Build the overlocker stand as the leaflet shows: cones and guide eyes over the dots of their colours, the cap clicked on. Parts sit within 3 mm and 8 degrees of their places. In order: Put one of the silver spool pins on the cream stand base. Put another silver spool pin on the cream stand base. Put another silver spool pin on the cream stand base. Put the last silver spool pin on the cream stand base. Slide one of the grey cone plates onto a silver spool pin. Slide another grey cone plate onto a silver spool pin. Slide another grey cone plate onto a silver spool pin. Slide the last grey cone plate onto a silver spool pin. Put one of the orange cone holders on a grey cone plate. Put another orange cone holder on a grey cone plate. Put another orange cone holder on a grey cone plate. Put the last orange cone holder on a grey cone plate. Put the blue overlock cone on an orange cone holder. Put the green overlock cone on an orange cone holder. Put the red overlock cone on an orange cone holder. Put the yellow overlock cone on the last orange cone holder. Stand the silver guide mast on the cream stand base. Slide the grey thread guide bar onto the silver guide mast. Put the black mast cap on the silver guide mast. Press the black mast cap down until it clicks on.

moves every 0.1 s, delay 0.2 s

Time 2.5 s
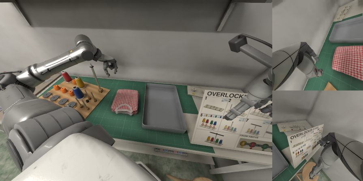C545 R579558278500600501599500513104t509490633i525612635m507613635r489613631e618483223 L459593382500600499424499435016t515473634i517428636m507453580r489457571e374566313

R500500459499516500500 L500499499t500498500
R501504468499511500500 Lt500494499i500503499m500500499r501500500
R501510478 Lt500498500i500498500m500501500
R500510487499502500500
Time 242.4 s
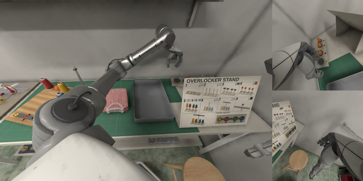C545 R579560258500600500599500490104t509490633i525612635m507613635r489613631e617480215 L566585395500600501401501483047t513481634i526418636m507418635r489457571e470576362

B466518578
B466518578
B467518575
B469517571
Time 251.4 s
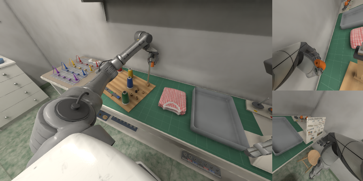C545 R579560259500600500599500490104t509490633i525612635m507613635r489613631e617480216 L540596426500600499405500467029t515473634i526428635m507427635r489453561e460578362

L538478459t500486496
L536479458t499486497
L532481459500499499500t499486497
L527485463t499486497
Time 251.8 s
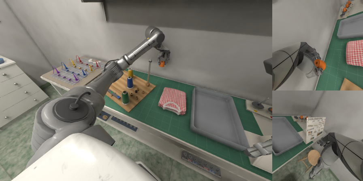C545 R579560259500600500599500490104t509490633i525612635m507613635r489613631e617480216 L557588410500600500406500467029t515473634i526428635m507427635r489453561e468577362

L518495472t499486497
L511504482t499486497
L505505491t499486497m500506498
Lt499486497
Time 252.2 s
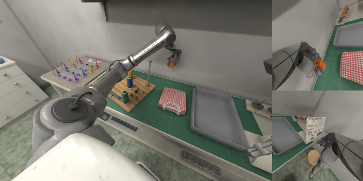C545 R579560259500600500599500490104t509490633i525612635m507613635r489613631e617481216 L567584397501600500406500466029t515473634i526428635m507427635r489453561e473579362

Lt499486497
Lt499486497
Lt499486497
Lt499486496
L499500499t499486496
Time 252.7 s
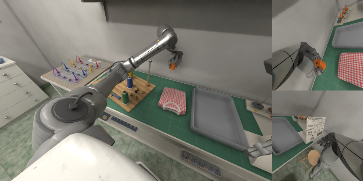C545 R579560259500600500599500490104t509490633i525612635m507613635r489613631e617481216 L568585396501600500406500466029t515473634i526428635m507427635r489453561e473579361

Lt499486496
L499499499t499486497
Lt499486497
L499499499t499486497
Lt499486497
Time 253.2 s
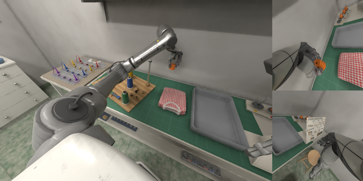C545 R579560259500600500599500490104t509490633i525612635m507613635r489613631e617481216 L567585396501600499406500466029t515473634i526428635m507427635r489453561e473579361

Lt499486497 B502499496
Lt499486497 B506497486
L501499499t499486497 B513493470
L503500499500500501500t499486497 B520490454
Lt499486496 B525486442
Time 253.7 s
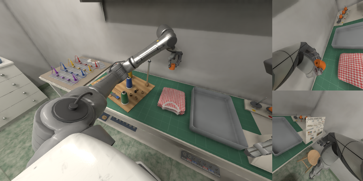C545 R579560259501600500599499490104t509490633i525612635m507613635r489613631e620481214 L568585396501600499406501466029t515473634i526428635m507427635r489453561e477580362

Lt499486496 B529484433
Lt498486496 B531482428
Lt498486497 B531482426
Lt498486497 B530483429
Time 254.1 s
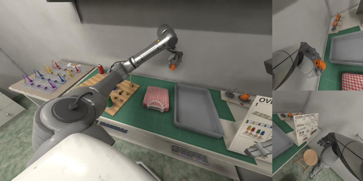C545 R579561259500600500599500490104t509490633i525612635m507613635r489613631e619481213 L568585396500600499406500466029t515473634i526428635m507427635r489453561e479579362

Lt498486497 B527485436
Lt498486497 B522488447
Lt498486497 B516491461
L497497498t498486497 B510495476
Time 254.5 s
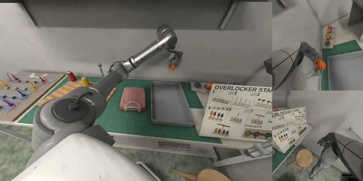C545 R579561259500600500599500490104t509490633i525612635m507613635r489613631e618480214 L567585396500600499406500466029t515473634i526428635m507427635r489453561e476579362

Lt498486496
Lt498486496
Lt498486496
Lt498486497
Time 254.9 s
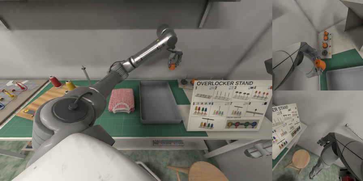C545 R579560259500600500599500490104t509490633i525612635m507613635r489613631e617480216 L567585396500600500406500466029t515473634i526428635m507427635r489453561e472579361

Lt498486497
Lt498486497
Lt498486497i499507499
Lt498486497
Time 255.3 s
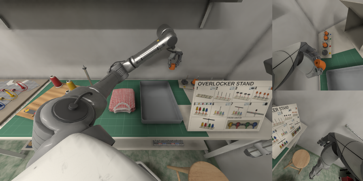C545 R579560259500600500599500490104t509490633i525612635m507613635r489613631e617481216 L567585396500600499406500466029t515473634i526428635m507427635r489453561e473579361

Lt498486496
Lt498486496
Lt498486496
L503495500t498486497
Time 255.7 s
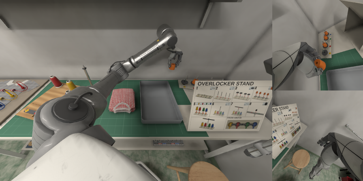C545 R579560259500600500599500490104t509490633i525612635m507613635r489613631e617480216 L567585396500600499406500466029t515473634i526428636m507427635r489453561e473579361

L508490501t498486497
L519493503500498500500t498486497
L531501505500497500500t498486496
L542510508501495500500t498486496
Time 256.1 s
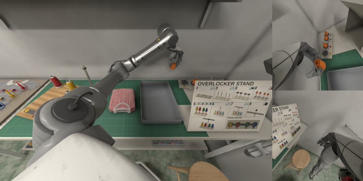C545 R579560259500600500599500490104t509490633i525612635m507613635r489613631e617480216 L570583397500600499406500466029t515473634i526428636m507427635r489453561e477577361

L549516510501494500500t498486496
L551519511501493500500t497486497
L550519511501493499500t497486497
L548521510502494499500t497486497
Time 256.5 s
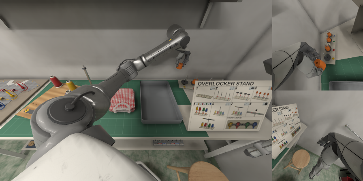C545 R579560259500600500599500490104t509490633i525612635m507613635r489613631e617480216 L587588401499600498409499460029t515473634i526428636m507427635r489453561e495573357

L544524509502495499500t497486497
L531526507502496499500t497486496
L517524504t497486496
L506517501t497486496
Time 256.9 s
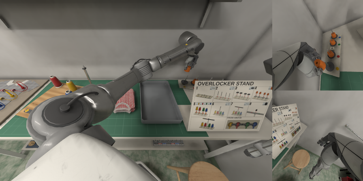C545 R579560259500600500599500490104t509490633i525612635m507613635r489613631e617480216 L606598406500600498412499453029t515473634i526428636m507427635r489453561e513568349

L501508500t497486497
Lt497486497
Lt497486497
Lt497486496
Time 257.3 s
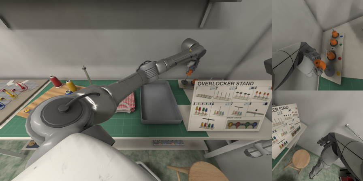C545 R579560259500600500599500490104t509490633i525612635m507613635r489613631e617480216 L609604407500600500413500451029t515473634i526428636m507427635r489453561e515570347

Lt497486496
Lt497486496
Lt497486497
Lt497486497
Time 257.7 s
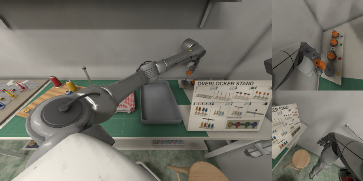C545 R579560259500600500599500490104t509490633i525612635m507613635r489613631e617480216 L610604407500600500413500451029t515473634i526428636m507427635r489453561e515570347

L498498498t497486497
Lt497486497
Lt497486496
L498499499t497486496
Lt497486496
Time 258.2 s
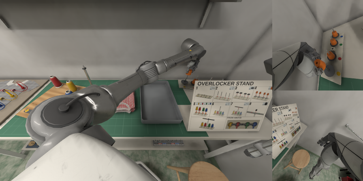C545 R579560259500600500599500490104t509490633i525612635m507613635r489613631e617480216 L609604406500600500413500451029t515473634i526428636m507427635r489453561e515570347

L498500498t497486497i499508498
L498501497t497486497
L498502497t497486497
L498503498t497486496
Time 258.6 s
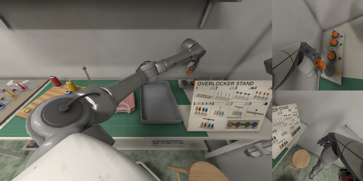C545 R579560259500600500599500490104t509490633i525612635m507613635r489613631e617480216 L609604406500600500413500451029t515473634i526428636m507427635r489453561e514571348

L498504499t497486496
L499505499t497486496
L499505498t496486497
L499505498t496486497
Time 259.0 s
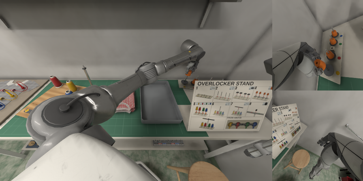C545 R579560259500600500599500490104t509490633i525612635m507613635r489613631e617480216 L609606406500600500413500451029t515473634i526428636m507427635r489453561e514572347

L498503499t496486497
L499501499t496486497
Lt496486497
L499499498t496486496
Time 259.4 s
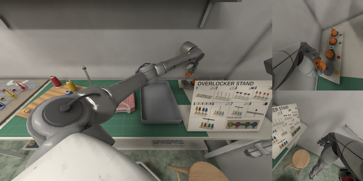C545 R579560259500600500599500490104t509490633i525612635m507613635r489613631e617480216 L609608406500600500413500451029t515473634i526428636m507427635r489453561e514573347

Lt496486496
Lt496486496
Lt496486497
L499500499t496486497
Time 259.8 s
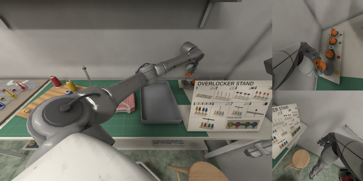C545 R579560259500600500599500490104t509490633i525612635m507613635r489613631e617480216 L609608406500600500413500451029t515473634i526428636m507427635r489453561e514573347

L499505499t496486497
L499511498t496486497
L498519498t496486497
L499524499t496486497
L499526499t496486496
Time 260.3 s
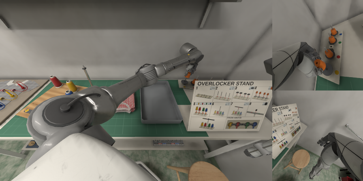C545 R579560259500600500599500490104t509490633i525612635m507613635r489613631e617480216 L609612406500600500413500451029t515473634i526429636m507427635r489453561e514575347

L499522499t496486496
L498515499500500499500t496486496
L498509499t497492498i499505499m500503499
L499505498t500499500i500501500m500501500
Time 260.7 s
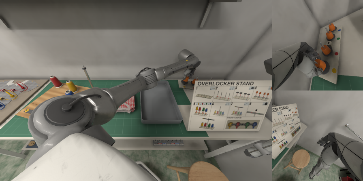C545 R579560259500600500599500490104t509490633i525612635m507613635r489613631e617480216 L609622406500600500413500451029t515473634i526428636m507427635r489453561e514579345

L499502498t500501500i500499500m500499500
hold
L498499499t500501500i500499500m500499500
Li500499500m500499500
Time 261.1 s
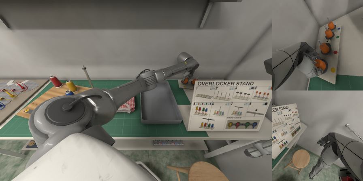C545 R579560259500600500599500490104t509490633i525612635m507613635r489613631e617480216 L609624406501600500413501451032t514475634i526427636m507426635r489453561e514580344

Lt499504500i500496500m500496500
Li500493500m500495500r500502504
Lt500502500i500495500m500497500r500501506
Lr500501506
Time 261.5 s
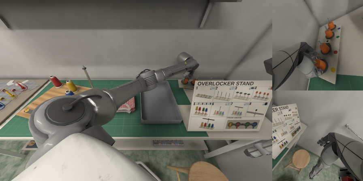C545 R579560259500600500599500490104t509490633i525612635m507613635r489613631e617480216 L609624406501600500413501451037t514477634i526424636m507423635r489453561e514580345

L499496498r500501506
L499488498r500502505
L497478498t500502500i500498500m500498500
L495466497t499505500i500495500m500494500
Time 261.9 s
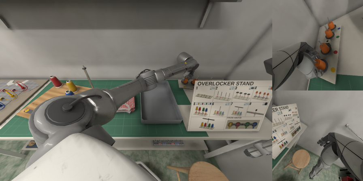C545 R579560259500600500599500490104t509490633i525612635m507613635r489613631e617480216 L609624406501600500413501451041t514478634i526421636m507421635r489456569e514580345

L490459495500501500500t499507500i500493500m500493500
L482454491500504500500e481489516
L474456487499507500500
L467459484499509500500
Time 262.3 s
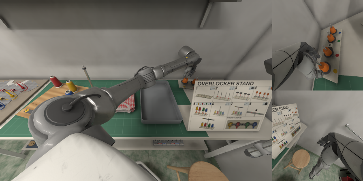C545 R579560259500600500599500490104t509490633i525612635m507613635r489613631e617480216 L607609405501600500412501452052t513483634i526415636m507415635r489457571e508577350

L463463483499511501500
L461466481499513501500
L462469481499513501500
L464475482499512501500
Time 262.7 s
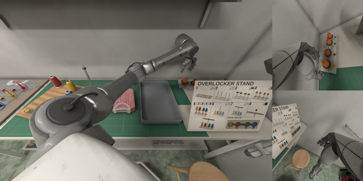C545 R579560259500600500599500490104t509490633i525612635m507613635r489613631e617480216 L594593398501600500407501465055t513485634i526413636m507414635r489457571e494576357

L470483485499509500500
L479494489499505500500
L487501493
hold
